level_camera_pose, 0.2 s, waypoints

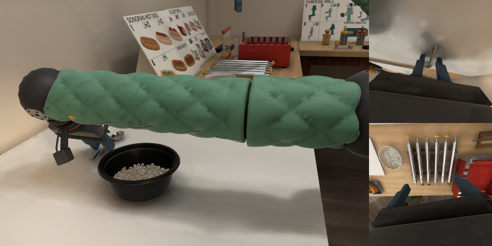R 209 55 1305, 0 100 0, 9 0 100, 110. L -196 308 634, 20 77 61, -95 1 31, 28. Camera 323, -1 38 92, 100 3 0
R552514576500600500509500600110 L451577408520577561405501531028

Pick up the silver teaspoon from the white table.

L451577408520577561405500531028
